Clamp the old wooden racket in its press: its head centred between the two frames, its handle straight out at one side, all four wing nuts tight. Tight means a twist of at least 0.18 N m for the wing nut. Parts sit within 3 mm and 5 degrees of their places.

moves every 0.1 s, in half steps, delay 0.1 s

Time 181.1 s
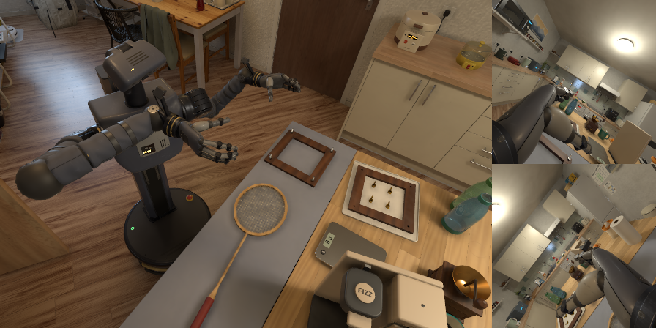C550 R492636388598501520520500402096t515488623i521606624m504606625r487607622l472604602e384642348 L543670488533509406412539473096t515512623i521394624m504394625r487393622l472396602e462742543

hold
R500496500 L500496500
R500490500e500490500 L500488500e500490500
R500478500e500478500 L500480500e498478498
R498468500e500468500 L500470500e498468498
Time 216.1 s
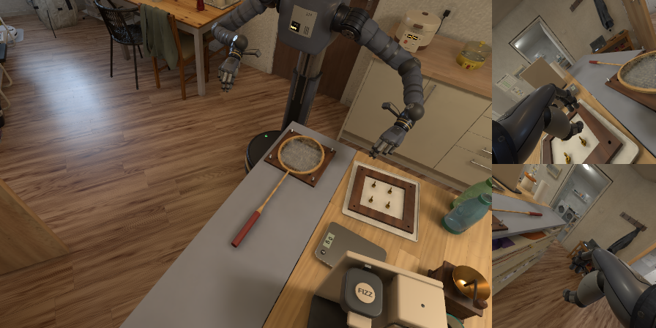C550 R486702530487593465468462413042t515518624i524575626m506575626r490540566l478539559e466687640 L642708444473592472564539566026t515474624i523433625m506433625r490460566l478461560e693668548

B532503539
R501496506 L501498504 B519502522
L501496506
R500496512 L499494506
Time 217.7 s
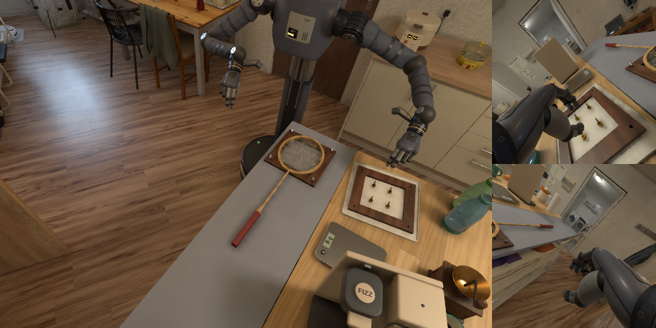C550 R490702507492593463480462410042t515518624i524575626m506575626r490540566l478539559e456687613 L654709434482595475553531579037t515479624i523427625m506427625r490460566l478461560e694660540

L489510459520486488500e482382406
L501508473518486489500e476392423
L522514508518488489500e493486485
L537520540516488489500e515564542
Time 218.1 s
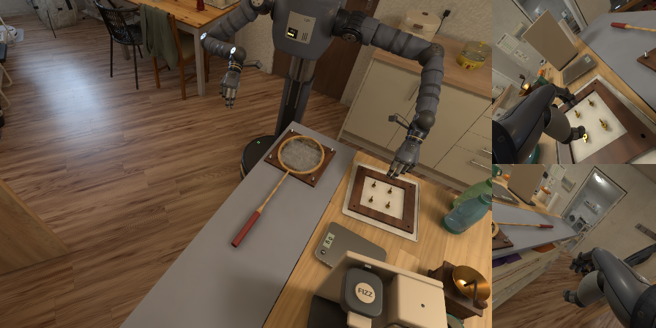C550 R490702506492593463480462410042t515518624i524575626m506575626r490540566l478539559e456687613 L652712426493599490546513588045t515483624i523423625m506423625r490460566l478461560e691638521

L547526559511490492500e523578571
L549534562507494495500
L532546541506496497500
L511548514
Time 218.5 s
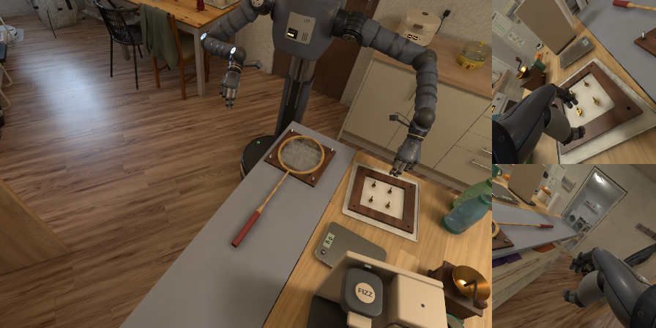C550 R490702507492593463480462410042t515518624i524575626m506575626r490540566l478539559e456687613 L662718437499600499539501592046t515483624i523423625m506423625r490460566l478461560e695652534

L500528502
hold
L500500502
L500500502
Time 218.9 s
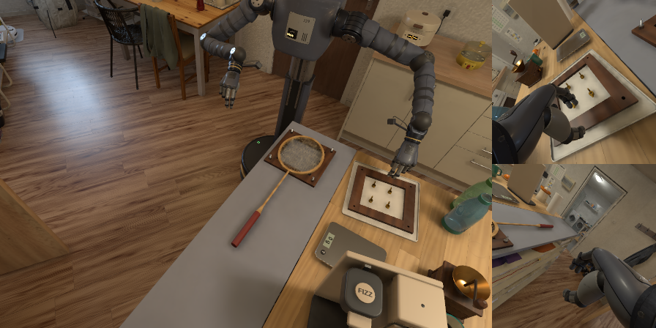C550 R490702506492593463480463410042t515518624i524575626m506575626r490540566l478539559e456687613 L663725439500600500539500592046t515483624i523423625m506423625r490460566l478461560e695653534

hold
hold
hold
L498520500
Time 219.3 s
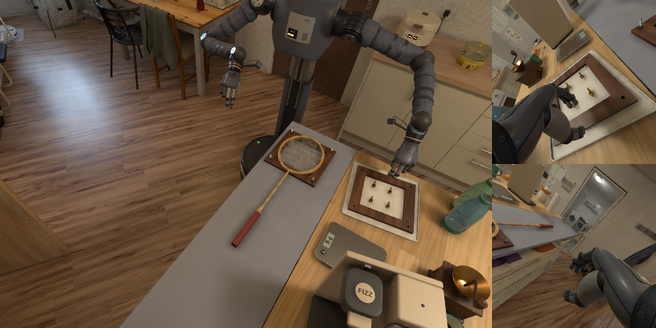C550 R490702506492593463480462410042t515518624i524575626m506575626r490540566l478539559e456687613 L663725439500600500539500592046t515483624i523423625m506423625r490460566l478461560e695653534

L498542500
L500546498500502498500
L500542498
L500538500
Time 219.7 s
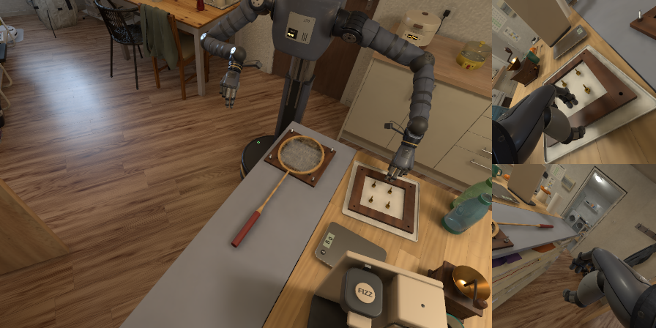C550 R490702506492593463480462410042t515518624i524575626m506575626r490540566l478539559e456687613 L663732439500600500539500592046t515483624i523423625m506423625r490460566l478461560e693653531

L500530500e493514495
L500514500
hold
hold
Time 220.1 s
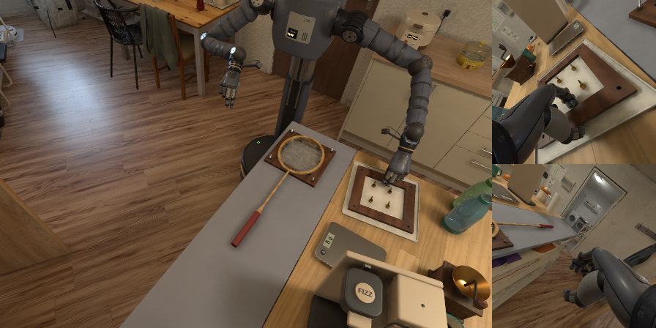C550 R490702506492593463480462410042t515518624i524575626m506575626r490540566l478539559e456687613 L663738439501600500540500592046t515483624i523423625m506423625r490460566l478461560e692656530

L500500500
hold
L500502500
L500504500500498502500
hold
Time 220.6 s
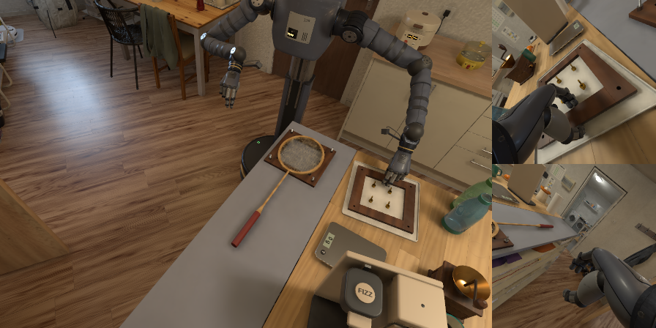C550 R490702506492593463480462410042t515518624i524575626m506575626r490540566l478539559e456687613 L663738439500600500539500592046t515484624i523423625m506423625r490460566l478461560e692656530

L500504502500500500500t501500500
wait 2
Lt501495500i500504500m500504500
hold
Li500504500m500504500
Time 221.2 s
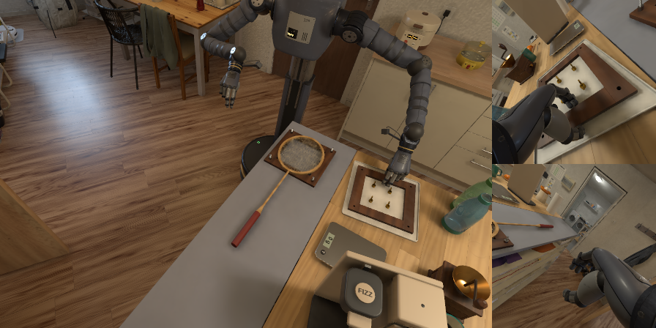C550 R490702506492593463480462410042t515518624i524575626m506575626r490540566l478539559e456687613 L663738439500600500539500592045t514484624i523424625m506423625r490460566l478461560e692657530

Lt500495500i500504500m500504500
Li500499500m500504500
Lt500495500m500499500
Lt501492499i500503500m500503499
Lt502477494i499512498m499510497r500499498l500500498
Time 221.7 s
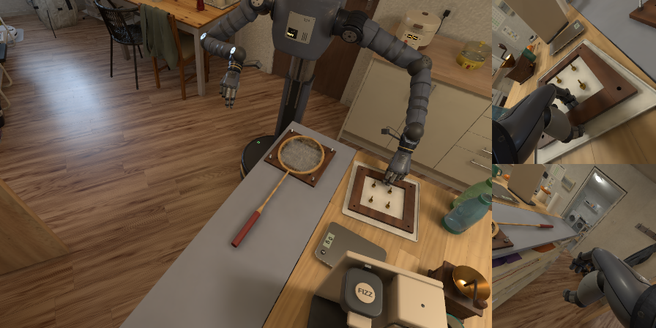C550 R490702507492593463480462410042t515518624i524575626m506575626r490540566l478539559e456687613 L663738439500600500539500592039t515481625i523426625m506428625r490460566l478461560e692656530

Lt504464487i498519495m499518493r500500497l501500497
Lt504461485i498519495m499519493r500500497
Lt504461485i498521494m499521492r500500497l501499497
Lr500500497
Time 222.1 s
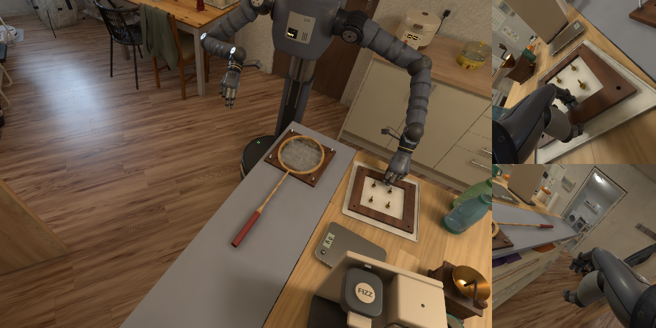C550 R490702507492593463480462410042t515518624i524575626m506575626r490540566l478539559e456687613 L663738439500600500539500592034t515477624i523429625m506429625r490460563l479461557e692657530

Lr500500497l500500498
Li498520494r500500497l500500498
hold
L502502500r500499497l500499498
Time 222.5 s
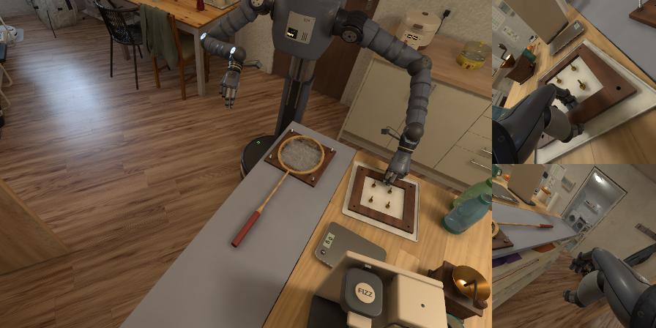C550 R490702507492593463480462410042t515518624i524575626m506575626r490540566l478539559e456687613 L663738439500600500539500592034t515478624i523429625m505429625r490460559l479460554e692657530

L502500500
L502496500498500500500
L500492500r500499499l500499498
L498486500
